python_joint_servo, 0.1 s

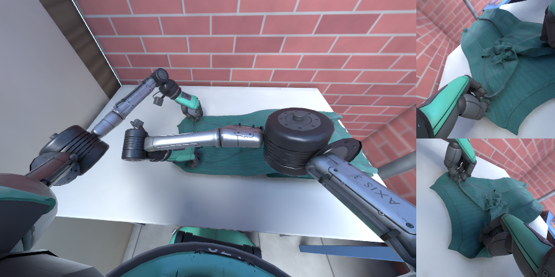R joints 82 -18 -102 78 -123 112 -35, 367 150 814, 0 0 -100, 66 -75 0, 0, tips 16 55 117, 24 48 121, 4 58 123, -13 55 121, -28 57 110. L joints 58 32 -42 66 85 -80 -67, 577 173 816, 0 -2 -100, -12 99 -2, 0, tips 15 -47 120, 19 -59 124, 4 -56 123, -13 -56 122, -27 -58 109. Torso joints 231. Base. Head 10 45. Camera 137 14 1274, 59 12 -80, 17 -98 -2
right.servo_j([1.440, -0.313, -1.774, 1.361, -2.152, 1.948, -0.609])
right.gripper.move(0.000)
right.move_thumb(0.016, 0.055, 0.117)
right.move_index(0.024, 0.048, 0.121)
right.move_middle(0.004, 0.058, 0.123)
right.move_ring(-0.013, 0.055, 0.121)
right.move_little(-0.028, 0.057, 0.110)
left.servo_j([1.004, 0.561, -0.726, 1.160, 1.479, -1.391, -1.174])
left.gripper.move(0.000)
left.move_thumb(0.015, -0.047, 0.120)
left.move_index(0.019, -0.059, 0.124)
left.move_middle(0.004, -0.056, 0.123)
left.move_ring(-0.013, -0.056, 0.122)
left.move_little(-0.027, -0.058, 0.109)
torso.move(0.231)
base.move(0.000, 0.000, 0.000)
head.move(0.175, 0.784)

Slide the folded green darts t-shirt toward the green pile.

right.servo_j([1.440, -0.307, -1.776, 1.360, -2.153, 1.942, -0.613])
right.move_thumb(0.021, 0.076, 0.103)
right.move_index(0.019, 0.037, 0.115)
right.move_middle(0.004, 0.048, 0.120)
right.move_ring(-0.013, 0.053, 0.121)
right.move_little(-0.027, 0.055, 0.110)
left.servo_j([1.005, 0.553, -0.731, 1.151, 1.473, -1.387, -1.174])
left.move_thumb(0.020, -0.077, 0.101)
left.move_index(0.020, -0.038, 0.115)
left.move_middle(0.005, -0.049, 0.120)
left.move_ring(-0.013, -0.055, 0.122)
left.move_little(-0.027, -0.057, 0.109)
